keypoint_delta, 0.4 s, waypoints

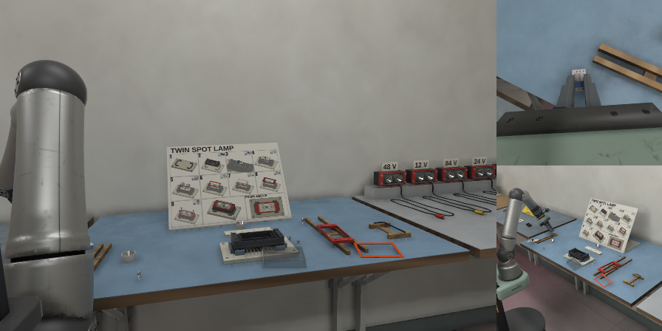R -473 293 757, 44 82 37, 65 0 -76, 13. Base. Camera 318, 0 13 99, 100 3 0

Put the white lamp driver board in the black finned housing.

R500458500503500497497500503 B500500500
